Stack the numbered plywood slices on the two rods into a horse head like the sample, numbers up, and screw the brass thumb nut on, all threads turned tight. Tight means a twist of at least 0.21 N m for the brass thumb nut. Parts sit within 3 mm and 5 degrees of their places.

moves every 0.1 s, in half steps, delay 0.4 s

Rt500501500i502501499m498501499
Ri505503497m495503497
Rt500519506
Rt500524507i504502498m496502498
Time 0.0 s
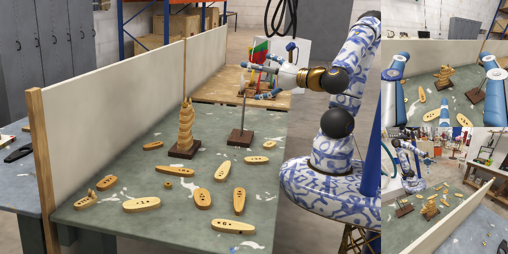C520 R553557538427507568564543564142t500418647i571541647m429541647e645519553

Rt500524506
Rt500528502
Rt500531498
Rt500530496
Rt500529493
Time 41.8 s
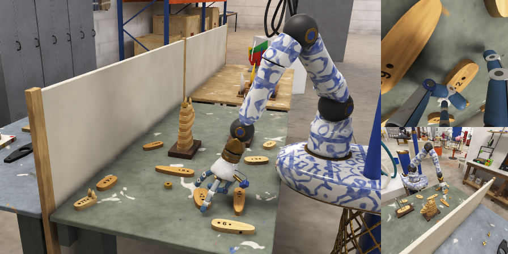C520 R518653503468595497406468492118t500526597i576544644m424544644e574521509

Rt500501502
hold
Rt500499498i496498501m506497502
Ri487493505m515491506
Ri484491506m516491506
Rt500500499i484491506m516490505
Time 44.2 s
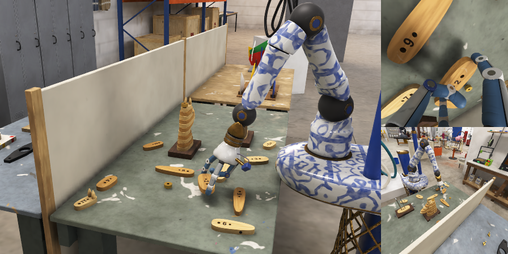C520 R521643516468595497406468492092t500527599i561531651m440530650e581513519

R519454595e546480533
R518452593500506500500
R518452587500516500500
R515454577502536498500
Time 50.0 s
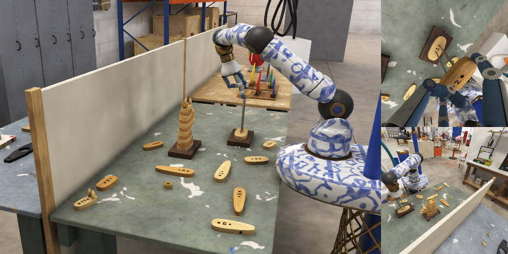C520 R553600637534594492590465474092t500527599i561531651m440530650e557534564

R500506500
R498504500
hold
hold
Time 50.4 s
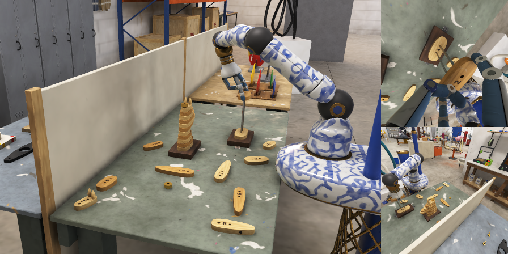C520 R553602637534594492590465474092t500527599i561531651m440530650e557535564

hold
R502500500
R504502500
R502502502
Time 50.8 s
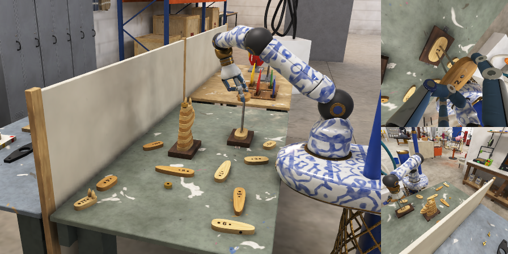C520 R553604637534594492590465474092t500527599i561531651m440530650e556535564

R500500502
R498500500
R498502500
R500506498
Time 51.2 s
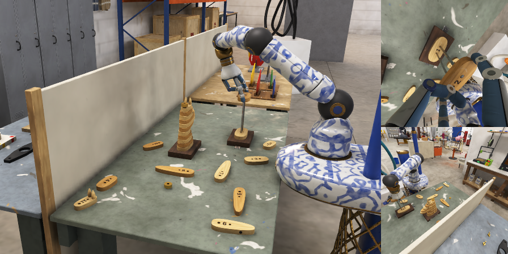C520 R553604637534594492590465474092t500527599i561531651m440530650e557535564

R502508500e494508499
R500506500
hold
hold
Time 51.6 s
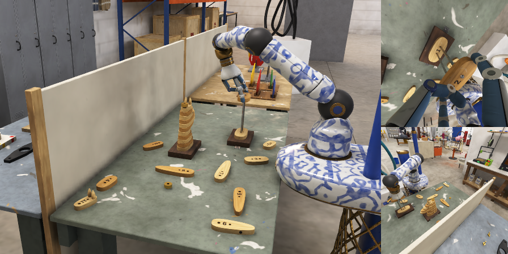C520 R553604637534594492590465474092t500527599i561531651m440530650e556536564

R502524500
R500550500
R500568500
R500576500
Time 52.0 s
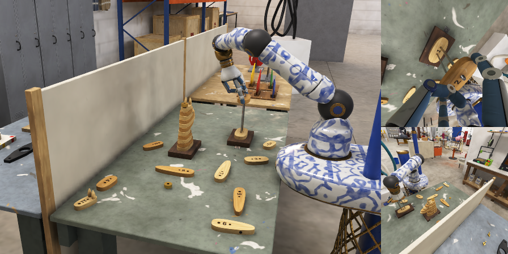C520 R553606637534594492590465474092t500527599i561531651m440530650e556537564

R500580498
R500580498
R500576500
R500572500
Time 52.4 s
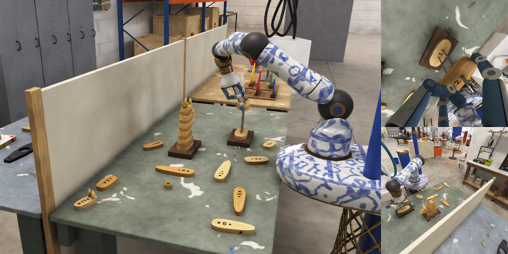C520 R553615637534594492590465474092t500527599i561531651m440530650e553540565

R500560500
R500544500
R500524498
hold
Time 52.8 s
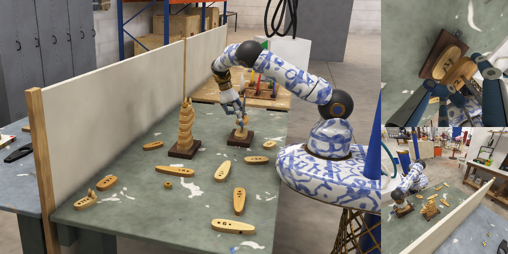C520 R553633637535594492590465474092t500527599i561531651m440530650e550548567

hold
Rt500500498i501501501m496502500
Rt500500499i497498502m502499502
Ri494496503m506497503
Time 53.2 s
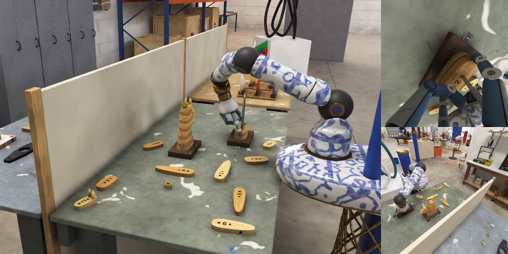C520 R553643637534594492590465474092t500527599i561531651m440530650e548553568

Ri493497503m506496503
Rt500500501m506497503
Ri495501502m503499502
Rt500501502i498504501m499503500
Ri502507499m492507497
Rt500499498i508511496m486512494
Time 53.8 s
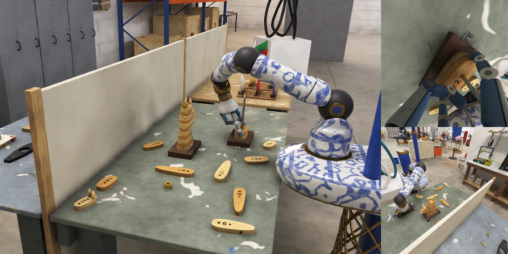C520 R553643636534594492590465474093t500527598i563530652m440530652e548552568

Ri510510494m485511493
Ri509505495m493504496
Ri505501498m499501499
R498496502i502499499m499502499
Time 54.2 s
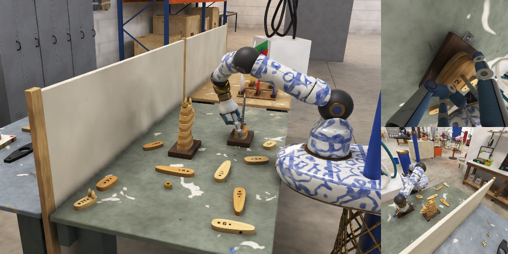C520 R553643637534594492590465475098t500528600i565534652m437532652e548552568

R485480506i500500499m501501500
R471458507i504503497m501501499
R467434508i506504496m500501499
R469414508t500501501i506504496m501500500
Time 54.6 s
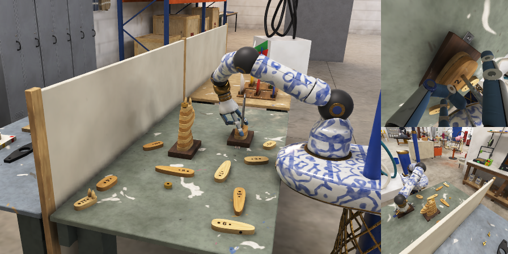C520 R553643636534594492590465474115t500526597i574543647m426540647e548552568

R474404505i506504496m502499500e512474501
R482402504t500501502i506504496m503499501e514474500
R488400501t500501502e516470502
R494400499i506504496e519470504
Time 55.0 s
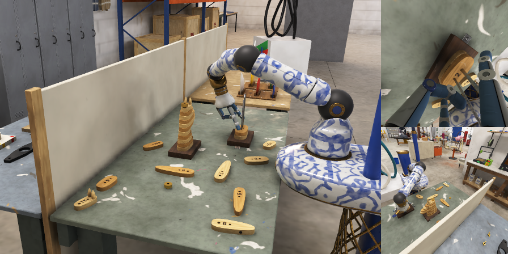C520 R548634638534594492590465474114t500526597i574542647m427542646e549550568

R498400498t500499498e521470506
R500404498e521474510
R502422498i501500499e517480508
R502442498t500499499
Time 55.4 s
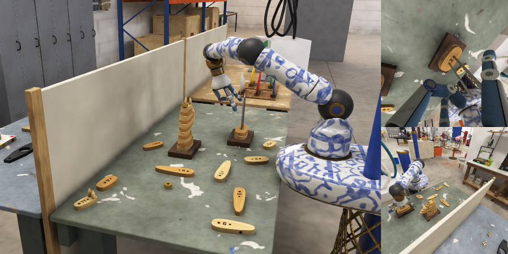C520 R543613639534594493590465474117t500527600i577545645m429541647e552544568

R502470500i499499501
Ri495497503
R500500500t500501501i495497503
Ri498499501
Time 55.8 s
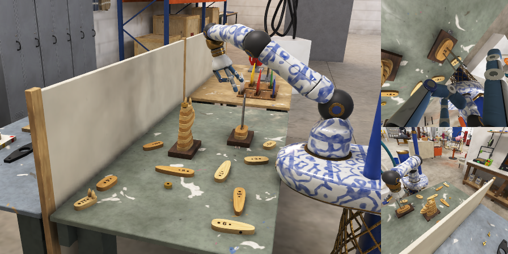C520 R543592638534594493590465474119t500527598i581547642m429541647e557538569

Ri498499501
Rt500501501i497499501 B494502500
B483506500
Rt500500502i497498501 B472510500
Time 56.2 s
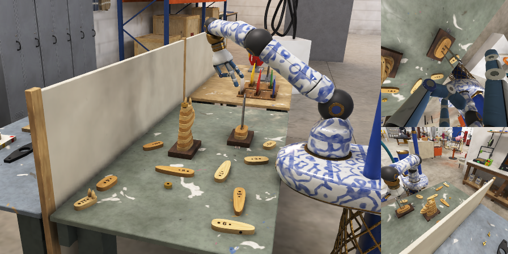C520 R543589638534594492590465474116t500526597i577544645m429541647e558537570

Rt500500501i497498501 B462514500
Rt500499499 B454516500
Rt500499497 B450518500
B447519500
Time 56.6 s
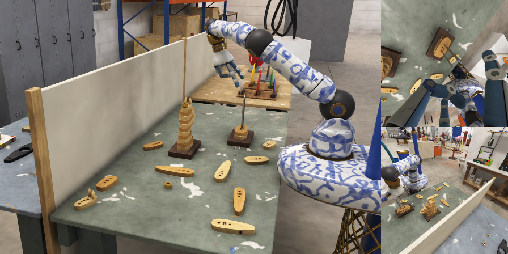C520 R545589636534594492590465474114t500528599i574543646m429541647e560537568

B448519500
B453517500
B459514500
Rt500500501 B467511500
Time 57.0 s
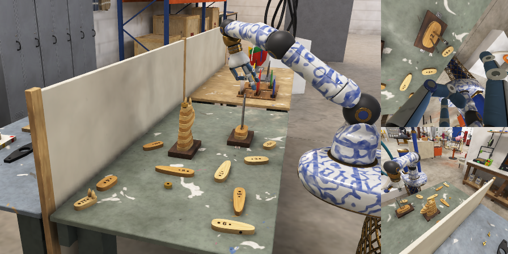C520 R562589624534594492590465474111t500527598i571541647m429541647e577537556

B477508500
B489504500
Rt500501501
Rt500501502
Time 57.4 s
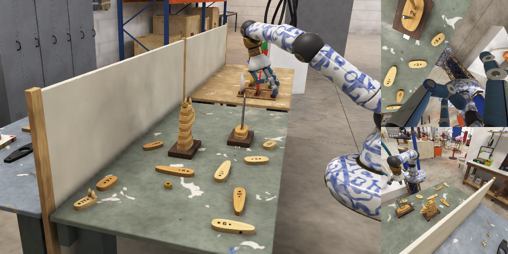C520 R579589612534594492590465474111t500527597i571541647m429541647e595537542

hold
hold
Rt500499498
Rt500499497
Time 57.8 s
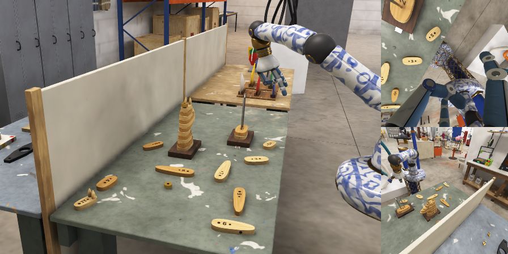C520 R586589607534594492590465474111t500527598i571541647m429541647e600537539

hold
hold
hold
R489520487500490500500
R477540472500480498500t500500501
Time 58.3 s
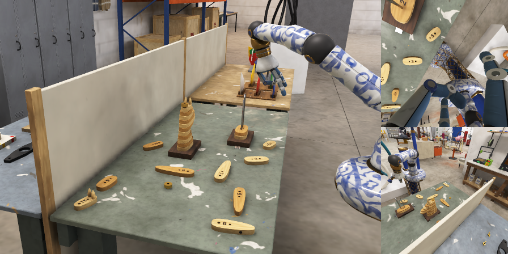C520 R585589607534594492590465474111t500527599i571541647m429541647e600537539

R469552457500464496500
R466556451500448496500
R470552449500442496500t500501502
R474546451500440496500
R477542452502440496500t500501502
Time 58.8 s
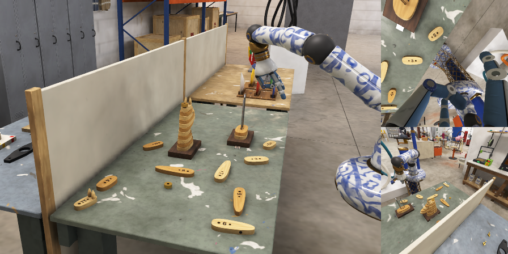C520 R583593604535593495592464481111t500527597i571541647m429541647e598537535

R481540456502442496500
R483538458502442496500t500499498
R485538457504440496500
R487538459504440498500
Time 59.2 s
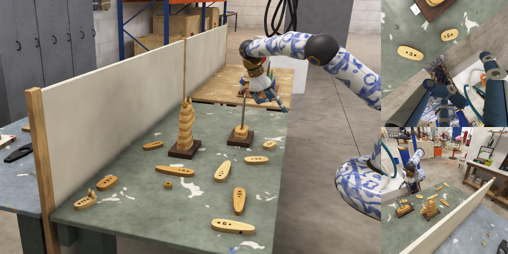C520 R576605594538592510590461520112t500527599i571541647m429541647e596535519

R492538461504442498500t500499499
R492538463504442498500
R492542463504442498500
R494544464504442498500t500501500
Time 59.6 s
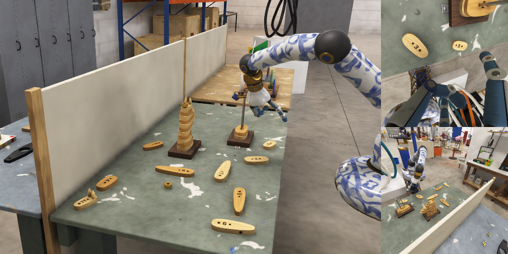C520 R573613586534591525574458553112t500527599i571541647m429541647e599531506

R494546466506442497500t500501501
R494554466506442499500
R493558471504446500500t500501502
R496550480502462500500
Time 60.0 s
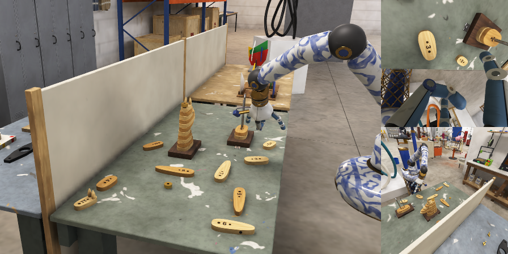C520 R570623577519589542537454581111t500526597i571541647m429541647e604526497

R499540490500478502500t500500502
R500524496500488502500
R500514498500494500500t500499498
Rt500499497
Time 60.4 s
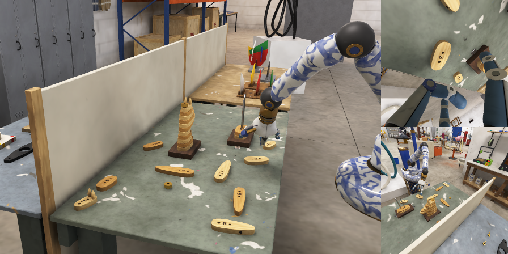C520 R568634570500587549499451587112t500527598i571541647m429541647e606525493

hold
hold
R500500500
hold
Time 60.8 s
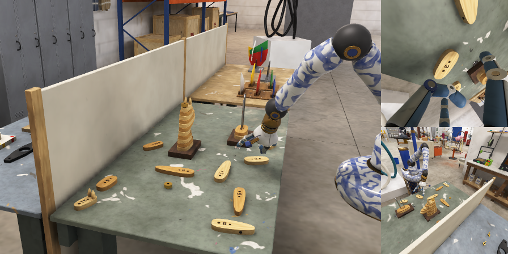C520 R567640568494587550489450586112t500527600i571541647m429541647e604526493

hold
Rt500500501
Rt500501501
Rt500501502
hold
R500504500t500501502
R502526502500498502500t500500501
R502548502t500499498
R502554502502498502500
R500550500
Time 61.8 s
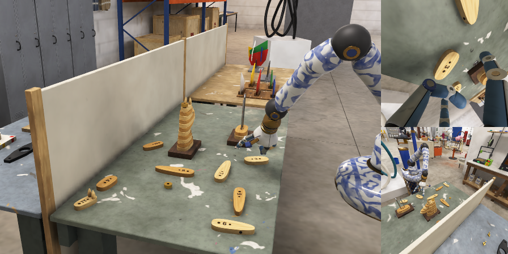C520 R567641568494587549489450586112t500527599i571541647m429541647e604526493

R500534500t500500499
R500518500
R502506500
hold
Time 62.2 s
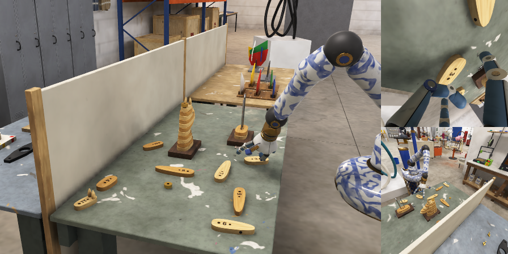C520 R567650569493586550488449585111t500527598i571541647m429541647e599532494

Rt500500501
hold
Rt500500502
hold
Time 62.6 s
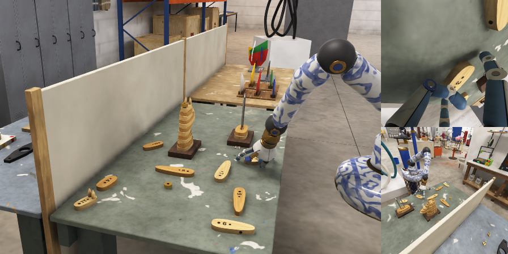C520 R567655568492586550488449585111t500527597i571541647m429541647e596536494

Rt500501502
Rt500501501
Rt500500498i500500499m500500499
Rt500499497i493496502m507496502
Ri484490505m516490505
Ri484490505m516490505
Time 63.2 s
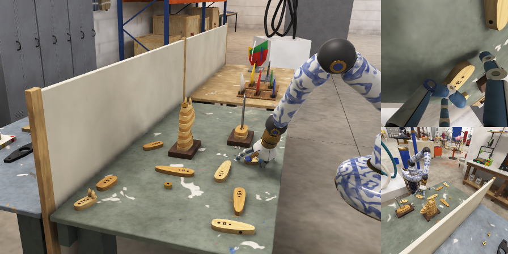C520 R568655568492586550488449585112t500528600i571541647m429541647e597535494

Ri483490504m517490504
Ri487493502m513493502
Ri486493501m514492501
Rt500500501i482492501m518492501
Rm518493501
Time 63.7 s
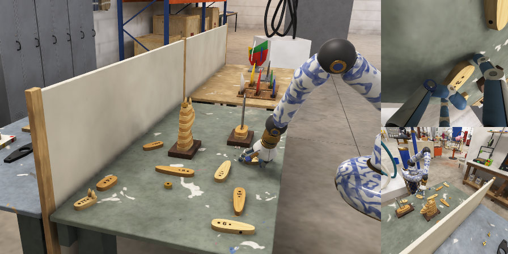C520 R568655568492586550488449585092t500527597i559534651m441534651e597535494

Ri483495501
Rt500501502i483496501
hold
hold
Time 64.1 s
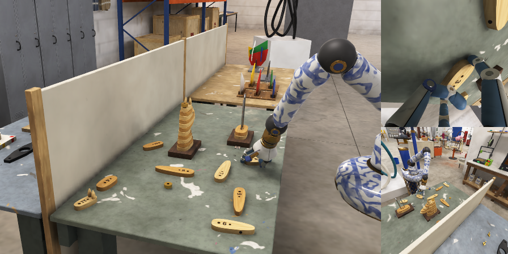C520 R568654568492586550488449585084t500527598i554528652m445529652e597535494

R497474506
R490446515
R479428532498494500500
R473422549500488500500
R483422564500476500500
R500424570500466500500
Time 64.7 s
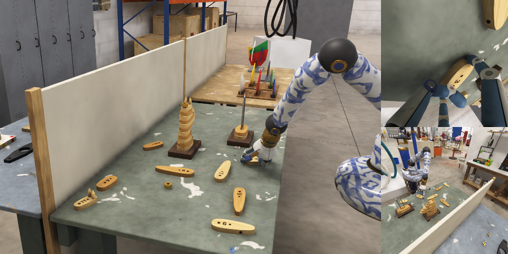C520 R567652569492586550488449585083t500528600i554527652m446527652e598534494

R514424575500460500500
R521426576498454500500
R525430576498452500500
R527428579500450502500e603468591
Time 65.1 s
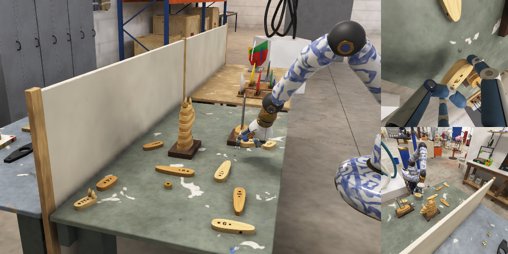C520 R563636579487586549480450584083t500528600i554527652m446526652e606523504

R525428580500450502500e591482576
R519430580498450502500e578494572
R514430585498450500500
R508430590500450502500
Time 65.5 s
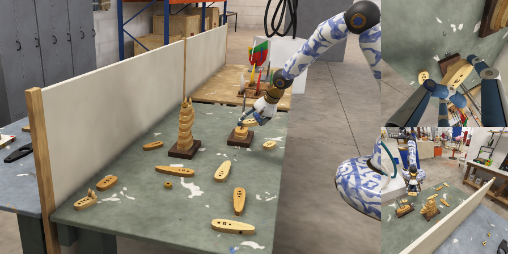C520 R567620595473587542453450573083t500528600i554527652m446526652e625511526

R494438591500456502500
R482450591500462502500
R479482567500474502500
R488514540500486502500
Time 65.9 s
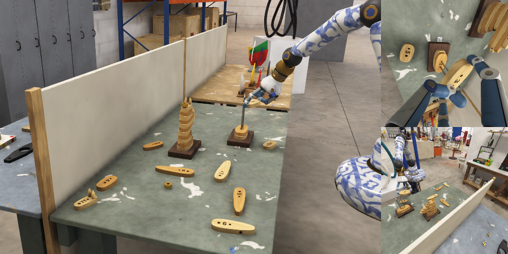C520 R571604613459587529429450550083t500528600i554527652m446526652e642509541

R494520519
R495512509500498500500
R498504502
R500502500
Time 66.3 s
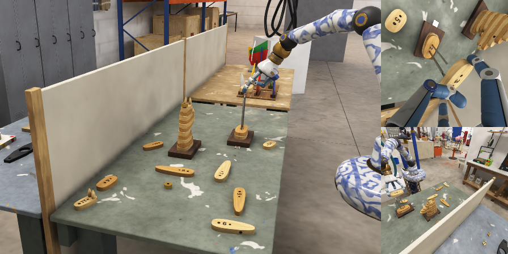C520 R569594629453587517419450530083t500528600i554527652m446526652e643517557

R500500500502500502500
hold
R500500500500500500500
hold
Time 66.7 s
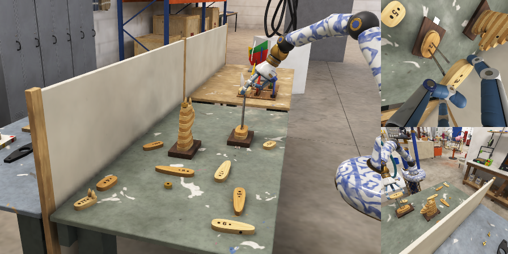C520 R567597633452587514417450526083t500528600i554527652m446526652e642520561

hold
hold
R500502500
R500506504500496504500
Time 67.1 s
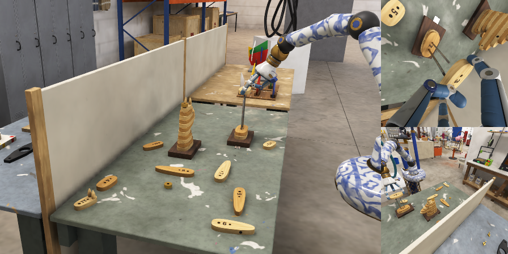C520 R567597633452586515418450526083t500528600i554527652m446526652e642520560

R501508506503494506500
R502508504
R500510500
R500508500
R500508500
R500506500
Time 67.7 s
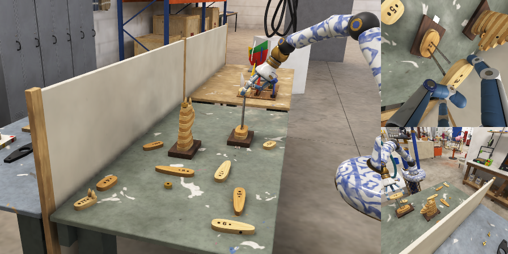C520 R567599634450585514418448524083t500528600i554527652m446526652e643521562

R500506500
R500508500
R500510500
R500510500
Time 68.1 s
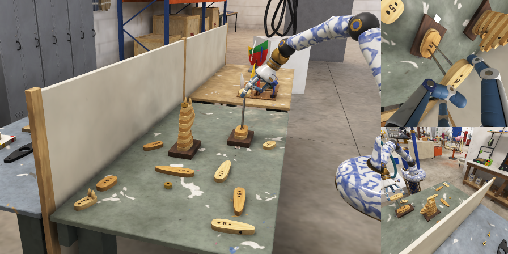C520 R567601634449585514418447523083t500528600i554527652m446526652e643521562

R502510500
R502510500
R500508500
R498504500
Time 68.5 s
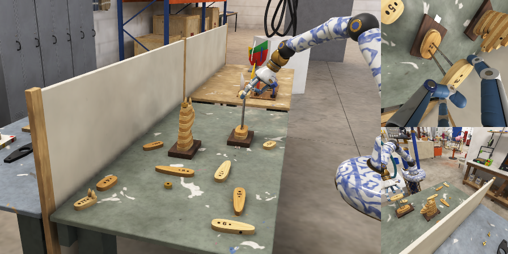C520 R567603634449585514418447523083t500528600i554527652m446526652e643522563

hold
R500500500
R502500498
R502500498
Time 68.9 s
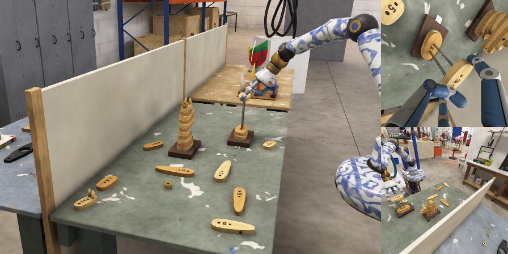C520 R567605634449585514418447523083t500528600i554527652m446526652e643522564

R502500500
R502500502
R500500502
R498502502
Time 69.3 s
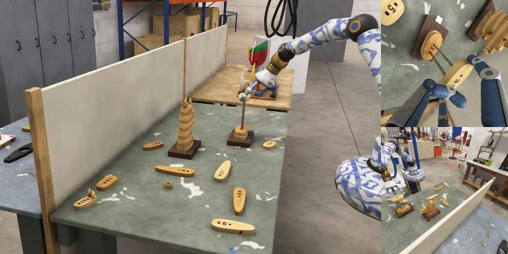C520 R567605634449585514418447523083t500528600i554527652m446526652e643522564

R498504500
R500506498
R502508498
hold
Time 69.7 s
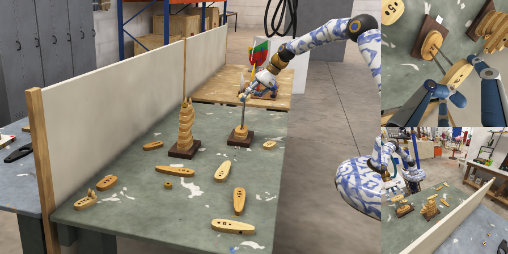C520 R567606634449585514418447523083t500528600i554527652m446526652e643522564

hold
R500500500
hold
R500502500
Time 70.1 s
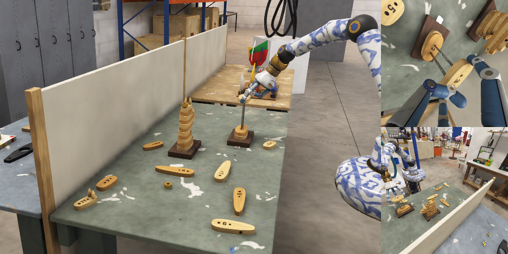C520 R567607634449585514418447523083t500528600i554527652m446526652e643523564

R500518500
R500538500
R500558500
R500568500
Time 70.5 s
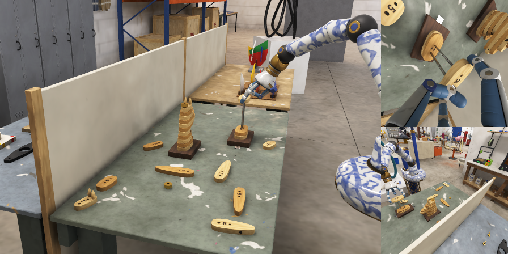C520 R567607634449585514418447523083t500528600i554527652m446526652e643523564

R500572500
R500574498
R500572498
R502566500
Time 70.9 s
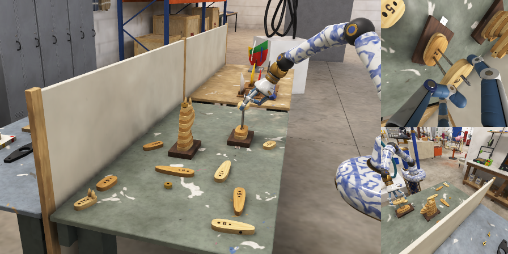C520 R567617634450585514418448523083t500528600i554527652m446526652e643526567

R502554500
R500540500
R500522500
hold
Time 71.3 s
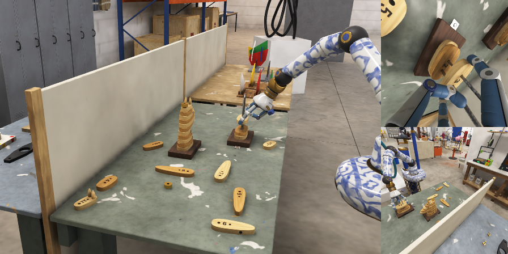C520 R567633634450585514418448523083t500528600i554527652m446526652e642533573

hold
hold
Rt500499498i506504499m493504499
Ri507505499m492505499
